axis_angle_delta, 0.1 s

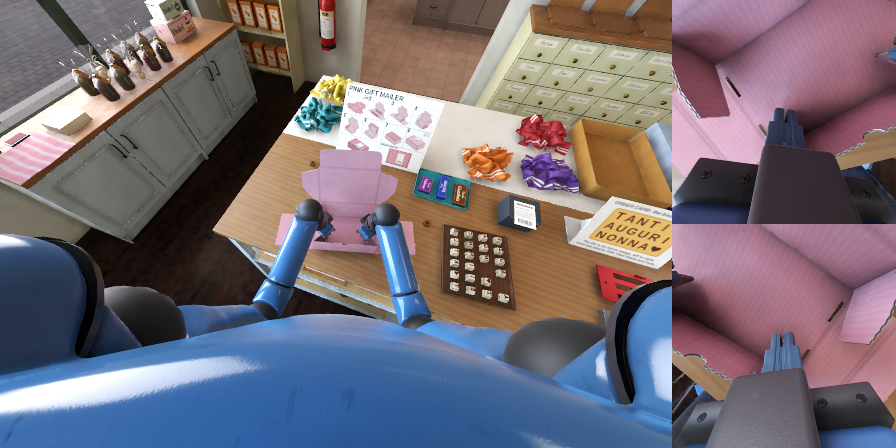R 483 -79 59, 21 16 -96, 67 -74 2, 2. L 483 69 59, 21 -16 -96, -67 -74 -3, 2. Base. Camera 95 5 827, 48 3 -88, 7 -100 0

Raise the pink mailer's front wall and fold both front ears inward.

right position: 1.2 -2.1 0.0; rotation: 0.03 0.00 -1.00 19.5; gripper: 0.0
left position: 1.2 2.1 -0.1; rotation: -0.05 0.00 1.00 19.5; gripper: 0.0
base: 0.0 0.0 0.0
